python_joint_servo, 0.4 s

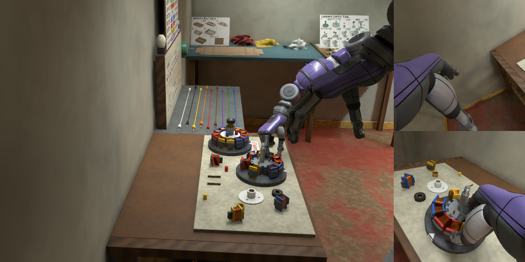R joints 42 78 -67 88 134 -31 -49, 373 -353 75, -12 34 -93, 91 42 4, 12, tips 15 27 124, 15 64 125, 7 44 63, -10 42 56. L joints 88 65 -50 124 71 -96 51, 420 242 415, 0 0 -100, -100 0 0, 96, tips 15 12 123, 21 -106 124, 4 -106 125, -13 -107 122. Torso joints 530. Base. Camera 645 870 684, 0 -92 -39, -100 0 1
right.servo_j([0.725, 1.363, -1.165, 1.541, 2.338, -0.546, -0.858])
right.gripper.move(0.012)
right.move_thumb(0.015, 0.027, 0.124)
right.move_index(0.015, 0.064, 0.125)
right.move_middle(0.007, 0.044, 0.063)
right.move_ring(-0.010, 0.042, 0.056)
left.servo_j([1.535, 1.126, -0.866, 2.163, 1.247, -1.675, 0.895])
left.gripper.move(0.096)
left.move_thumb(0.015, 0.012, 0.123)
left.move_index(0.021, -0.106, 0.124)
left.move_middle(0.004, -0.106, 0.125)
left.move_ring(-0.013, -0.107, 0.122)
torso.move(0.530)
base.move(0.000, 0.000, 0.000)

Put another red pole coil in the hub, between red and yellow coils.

right.servo_j([0.724, 1.360, -1.164, 1.538, 2.338, -0.546, -0.859])
right.gripper.move(0.016)
right.move_thumb(0.015, 0.024, 0.125)
right.move_index(0.015, 0.067, 0.126)
right.move_ring(-0.010, 0.041, 0.056)
